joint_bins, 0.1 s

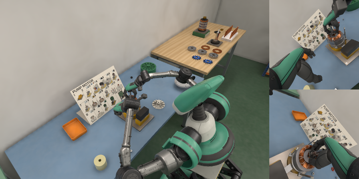R joints 119 22 -78 89 -103 77 -141, 596 47 187, -1 1 -100, 87 50 0, 28, tips 15 25 124, 23 67 125, 6 68 125, -10 43 56, -22 42 51. L joints 128 73 -67 121 94 -94 40, 466 242 260, -1 -1 -100, -99 17 1, 75, tips 15 -2 124, 23 -92 125, 6 -91 125, -10 -41 66, -21 -39 59. Torso joints 110. Base. Camera -33 683 1056, 51 -55 -66, -75 -66 -3

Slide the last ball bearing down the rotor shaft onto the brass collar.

128 128 128 128 128 128 128 37 128 122 130 128 131 129 128 130 129 128 128 128 128 128 128 128 128 128 128 128 128 128 199 128 128 128 128 128 128 128 128 128 128 128 128 128 128 128 128 128 128 128
